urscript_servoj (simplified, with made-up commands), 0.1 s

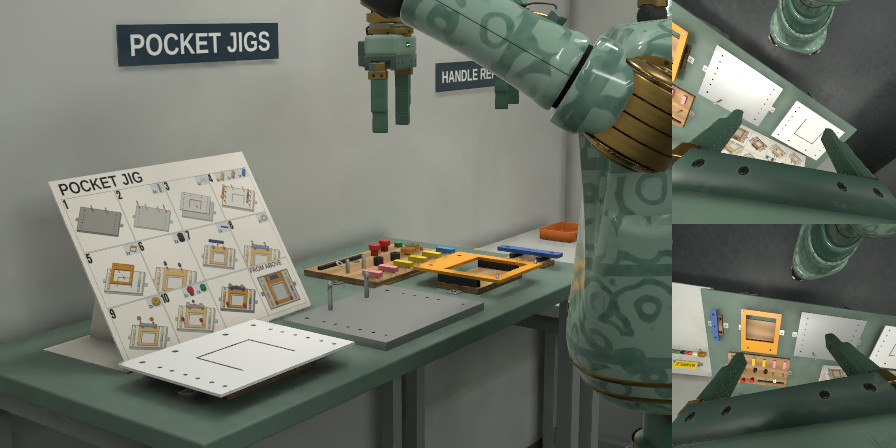R joints 21 138 -4 125 164 -90 47, 299 -368 354, 0 0 -100, 0 100 0, 110. L joints 126 5 -95 85 156 -111 115, 411 -36 347, 0 0 -100, 0 100 0, 110. Torso joints 361. Base. Camera 18 1385 479, 31 -93 -19, -95 -32 -2
right: servoj([0.3623, 2.4149, -0.0701, 2.1893, 2.8605, -1.5759, 0.8239])
right: rq_move(0)
left: servoj([2.1961, 0.0911, -1.6512, 1.4827, 2.7214, -1.9377, 2.0057])
left: rq_move(0)
set_torso([0.361])
set_base([0.000, 0.000, 0.0000])

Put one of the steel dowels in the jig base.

right: servoj([0.3610, 2.4145, -0.0697, 2.1880, 2.8611, -1.5761, 0.8234])
left: servoj([2.1962, 0.0902, -1.6518, 1.4809, 2.7223, -1.9388, 2.0052])
set_base([0.022, -0.050, 0.0001])
